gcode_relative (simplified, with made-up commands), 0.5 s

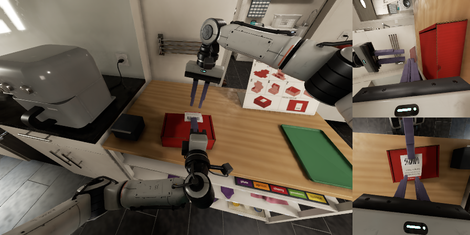R 563 -88 1042, -5 8 -100, 32 94 6, 26. L 483 -72 1013, 99 -7 -14, -14 1 -99, 0. Base. Head 0 45. Camera 152 0 1364, 71 0 -70, 0 -100 0

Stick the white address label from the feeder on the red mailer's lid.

T1 G91 G1 X12.8 Y9.3 Z-0.2 A-4.2 B-2.0 C12.8 S26.0
